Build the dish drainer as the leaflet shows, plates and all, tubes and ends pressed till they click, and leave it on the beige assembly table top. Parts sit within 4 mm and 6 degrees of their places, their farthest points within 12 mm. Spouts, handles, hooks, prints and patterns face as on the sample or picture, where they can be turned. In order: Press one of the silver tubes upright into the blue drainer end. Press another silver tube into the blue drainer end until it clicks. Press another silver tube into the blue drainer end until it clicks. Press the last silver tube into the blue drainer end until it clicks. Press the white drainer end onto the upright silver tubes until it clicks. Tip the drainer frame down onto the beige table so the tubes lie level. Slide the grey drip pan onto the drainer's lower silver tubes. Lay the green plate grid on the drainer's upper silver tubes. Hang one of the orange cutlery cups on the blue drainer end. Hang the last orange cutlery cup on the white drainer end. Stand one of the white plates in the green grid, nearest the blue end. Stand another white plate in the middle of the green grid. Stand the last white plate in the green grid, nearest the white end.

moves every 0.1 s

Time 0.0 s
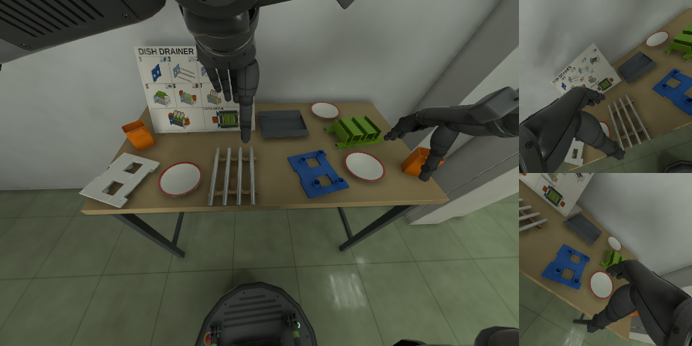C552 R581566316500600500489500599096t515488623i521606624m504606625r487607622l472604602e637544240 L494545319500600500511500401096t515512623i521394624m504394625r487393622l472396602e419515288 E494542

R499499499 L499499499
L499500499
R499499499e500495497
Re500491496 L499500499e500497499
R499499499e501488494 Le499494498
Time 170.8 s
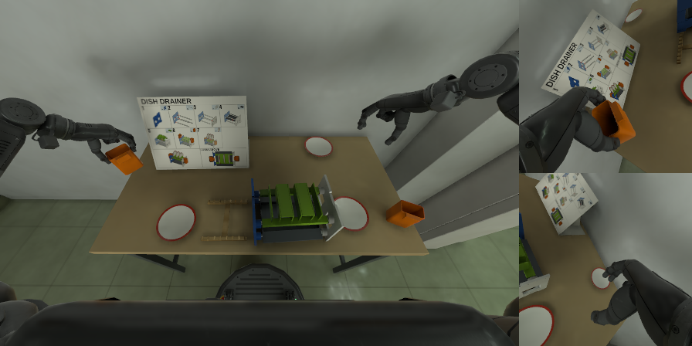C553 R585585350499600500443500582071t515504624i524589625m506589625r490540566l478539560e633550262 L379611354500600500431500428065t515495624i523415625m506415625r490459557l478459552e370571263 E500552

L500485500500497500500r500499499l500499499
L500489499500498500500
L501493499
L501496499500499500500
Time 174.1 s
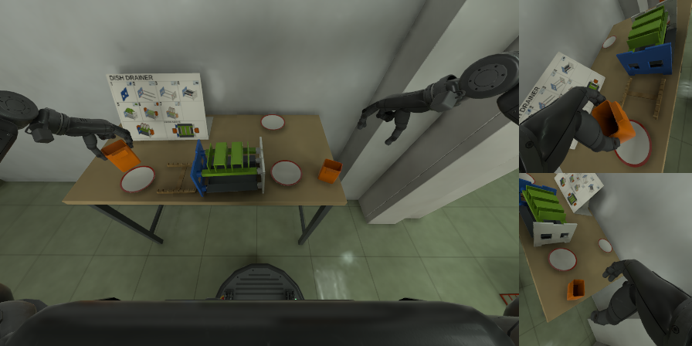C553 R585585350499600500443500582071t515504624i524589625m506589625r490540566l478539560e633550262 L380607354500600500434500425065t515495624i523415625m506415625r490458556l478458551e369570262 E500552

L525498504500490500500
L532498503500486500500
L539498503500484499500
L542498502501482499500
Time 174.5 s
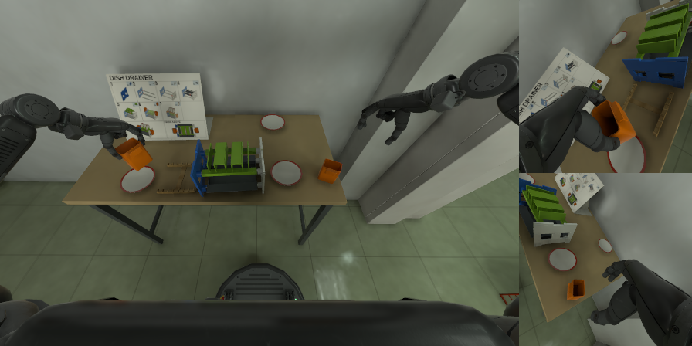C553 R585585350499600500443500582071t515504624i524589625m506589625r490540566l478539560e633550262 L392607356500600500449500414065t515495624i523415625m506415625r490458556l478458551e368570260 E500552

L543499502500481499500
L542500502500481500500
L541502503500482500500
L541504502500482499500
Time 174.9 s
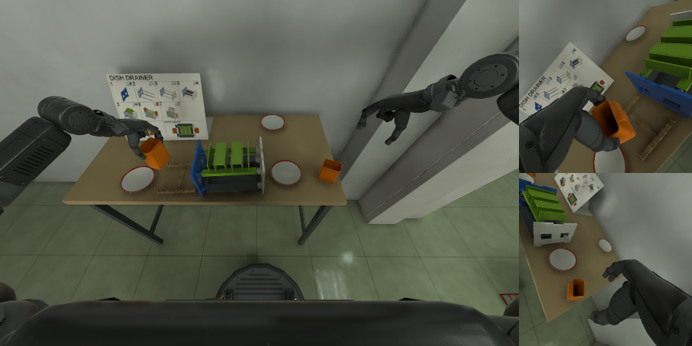C553 R585585350499600500443500582071t515504624i524589625m506589625r490540566l478539560e633550262 L409608357500600500472500404065t515495624i523415625m506415625r490458556l478458551e370572263 E500552

L537506502500482499500
L533507501500483499500
L526508501500486500500
L521507501500488500500
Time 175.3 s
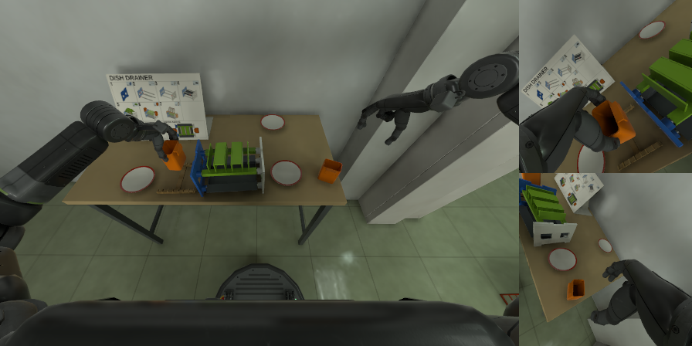C553 R585585350499600500443500582071t515504624i524589625m506589625r490540566l478539560e633550262 L423611357501600500495500400065t515495624i523415625m506415625r490458556l478458551e375579270 E500552

L514506501500491500500
L511505500500494500500
L506503499500496500500
L504502499
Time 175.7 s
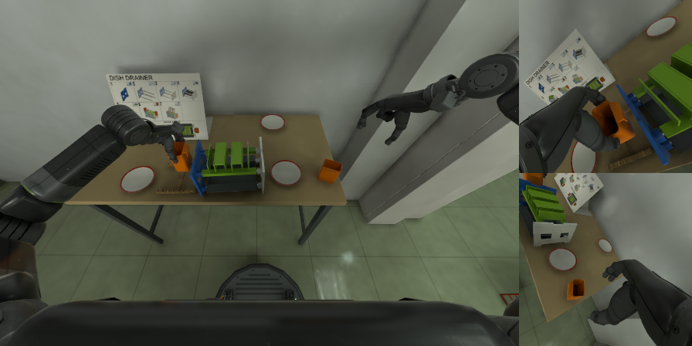C553 R585585350499600500443500582071t515504624i524589625m506589625r490540566l478539560e633550262 L427613358501600500506500400065t515495624i523415625m506415625r490458556l478458551e378582274 E500552

hold
hold
hold
L499498499500499500500
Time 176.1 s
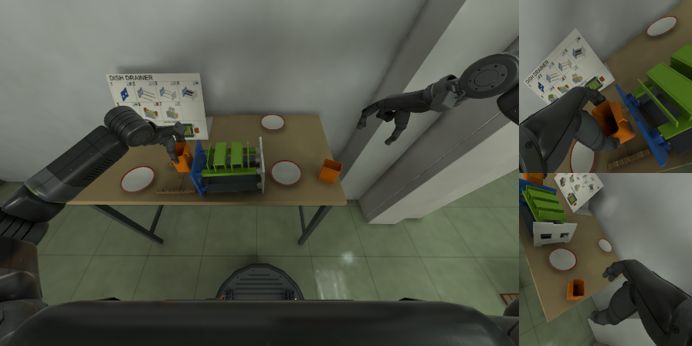C553 R585585350499600500443500582071t515504624i524589625m506589625r490540566l478539560e633550262 L428614358501600500506500400065t515495624i523415625m506415625r490458556l478458551e379582274 E500552

hold
L502501499
L507505500
L510507500t502483500m499507500r500499500
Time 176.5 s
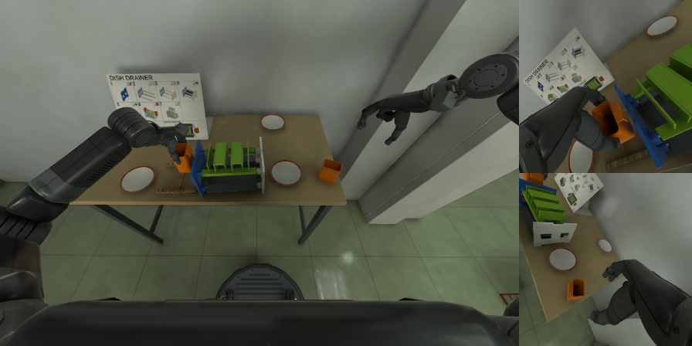C553 R585585350499600500443500582071t515504624i524589625m506589625r490540566l478539560e633550262 L430615358501600500507500400065t515495625i523415625m506415625r490458556l478458551e379583274 E500552

L510506500500500499500
L508505499
L506505499
L504506499
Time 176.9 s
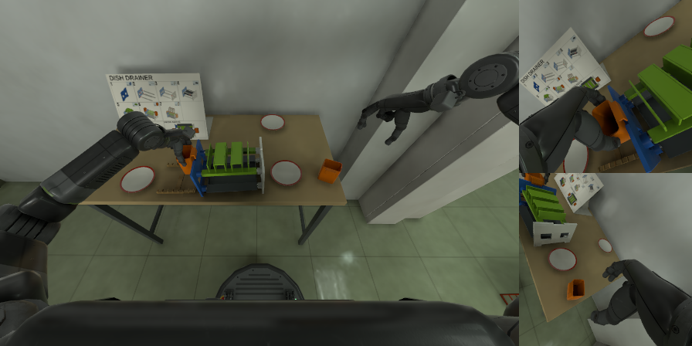C553 R585585350499600500443500582071t515504624i524589625m506589625r490540566l478539560e633550262 L433618358502600500507500400065t516495625i523415625m506415626r490457556l478458551e381585275 E500552

L502508499
L501509499e500500499
L500510500
L499509500
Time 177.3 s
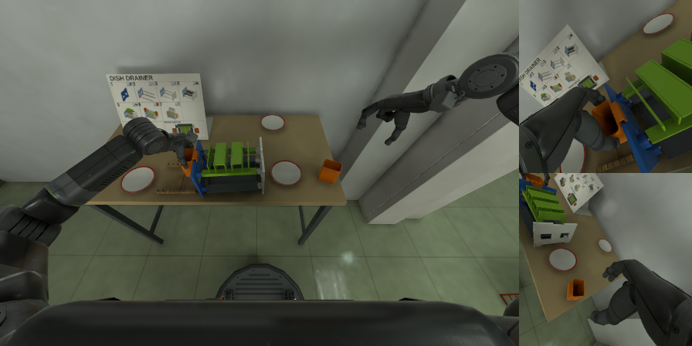C553 R585585350499600500443500582071t515504624i524589625m506589625r490540566l478539560e633550262 L433622358502600500507500400065t515495625i523415625m506414626r490457556l478458551e381586275 E500552

L500509499
L500505499
hold
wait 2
L500500499t501492500i500504500m500504500
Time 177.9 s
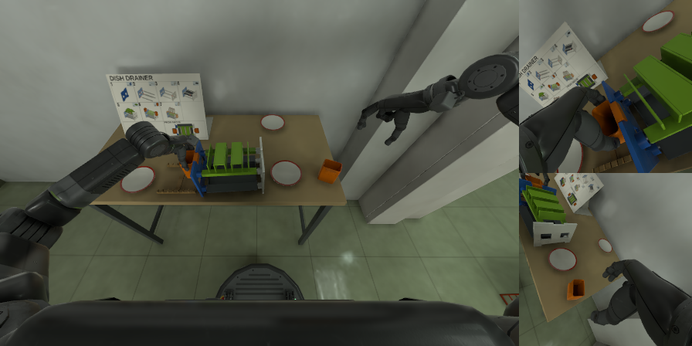C553 R585585350499600500443500582071t515504624i524589625m506589625r490540566l478539560e633550262 L433624358502600500507500400065t515495625i523415625m506414626r490457556l478458551e381587274 E500552

Lt501500500i500501500m500501500
Lt500501500i500499500m500499500
Lt500501500i500498500m500498500
Lt500501500i500497500m500497500
Lt500502500i500497500m500497500
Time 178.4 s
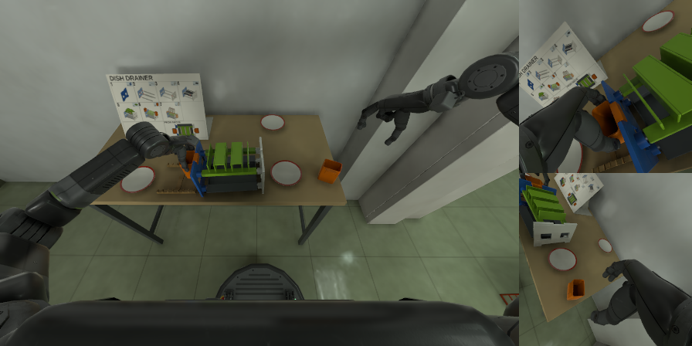C553 R585585350499600500443500582071t515504624i524589625m506589625r490540566l478539560e633550262 L433624358502600500507500400070t515497625i523412626m506412626r490457556l478458551e381587274 E500552

Lt500507500i500492500m500491500r500502503l501502502
Lt500505500r500503504l500501502
L499499500m500495499r500503504l500501504
Lr500501505l500501503
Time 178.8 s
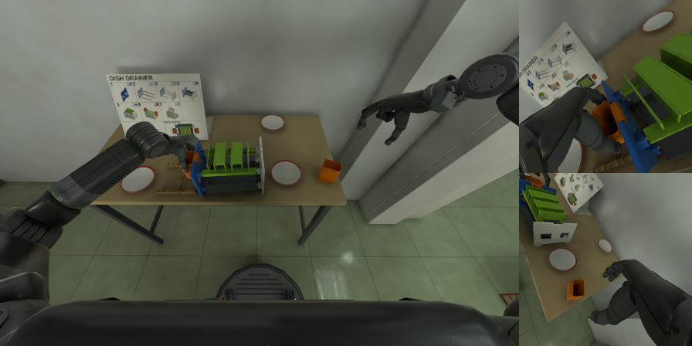C553 R585585350499600500443500582071t515504624i524589625m506589625r490540566l478539560e633550262 L433624358502600500507500400083t515503625i523404626m506404626r490460560l478459554e381587274 E500552

Lr500500504l501502504
Lr500499503l501502503
Lm501500500r500500502l501501504
Lr500500502l500500502
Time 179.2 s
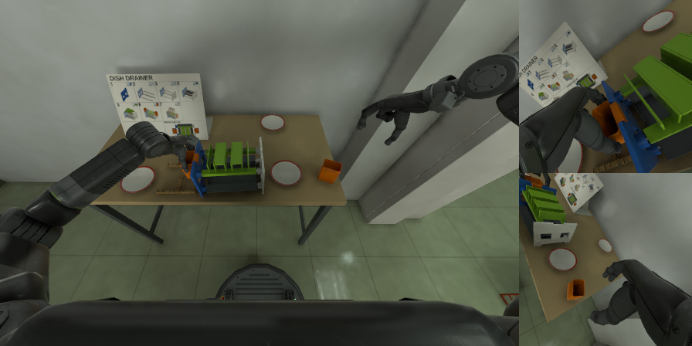C553 R585585350499600500443500582071t515504624i524589625m506589625r490540566l478539560e633550262 L433624358502600500507500400083t515503625i523404626m506404625r490460565l479461559e381587274 E500552

L499496499
L498489499l500500501
L497480499
L496472499
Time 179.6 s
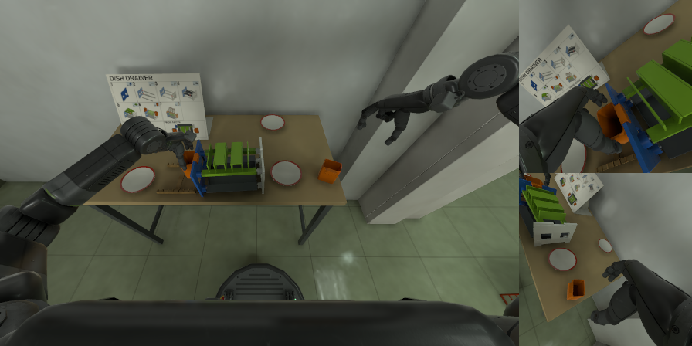C553 R585585350499600500443500582071t515504624i524589625m506589625r490540566l478539560e633550262 L432619358502600500507500400083t515503625i523404626m507404625r490460566l479461560e381585275 E500552

L497472499
L497475499
L498483499
hold
